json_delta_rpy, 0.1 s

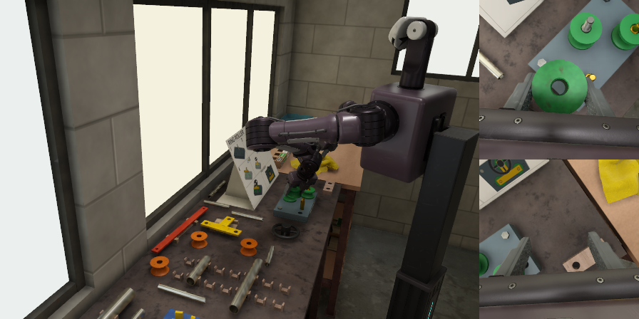R 519 -264 183, 47 -3 -88, -8 -100 -1, 76. L 416 52 134, 47 -23 -85, -44 -90 0, 61. Base. Camera -395 1213 822, 65 -66 -37, -70 -71 4

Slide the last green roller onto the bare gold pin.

{"right": {"position": {"x": -0.1, "y": -0.4, "z": -0.1}}, "left": {"position": {"x": -3.0, "y": -19.7, "z": -5.6}, "rotation": {"roll": 0.1, "pitch": 0.5, "yaw": -3.1}, "grip": 0.46}}
